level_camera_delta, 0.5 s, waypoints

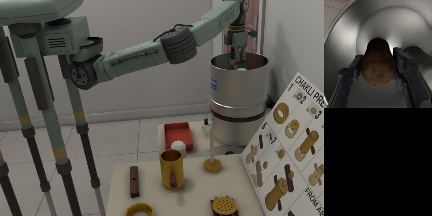R 260 467 1247, 0 100 0, 28 0 -96, 49. Base. Camera 744, -4 45 89, 100 8 0

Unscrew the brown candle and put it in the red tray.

R500500500500372500491 B500500500
